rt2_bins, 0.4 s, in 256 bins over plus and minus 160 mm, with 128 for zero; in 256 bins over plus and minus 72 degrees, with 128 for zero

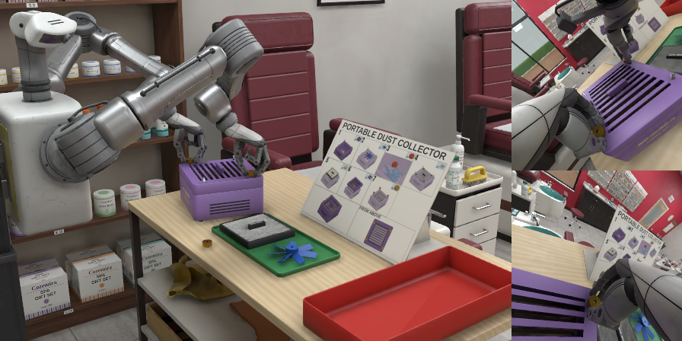R 616 -29 134, 0 -1 -100, 80 -60 1, 18, tips 16 32 134, 25 67 135, 6 66 134, -11 47 60. L 528 182 134, -1 1 -100, -95 32 1, 20, tips 15 -31 134, 26 -68 135, 7 -68 136, -11 -44 71. Base. Camera -277 -1427 669, 52 80 -31, 84 -55 -1

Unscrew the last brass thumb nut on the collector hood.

0 128 128 129 128 128 63 202 128 122 128 128 132 129 128 130 129 128 128 128 129 128 127 128 128 193 246 129 115 125 127 130 127 128 132 126 128 128 126 128 128 128
